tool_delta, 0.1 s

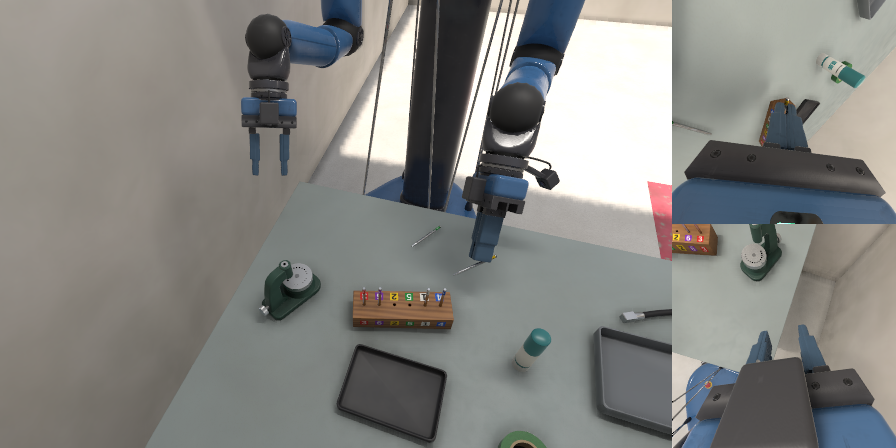R -151 494 556, -7 79 -61, -98 -17 -11, 40. L 199 529 375, -22 74 -64, 9 -63 -77, 3. Camera 610, -4 76 64, 100 6 0

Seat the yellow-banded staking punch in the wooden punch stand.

R500500500 L465510505494501544497
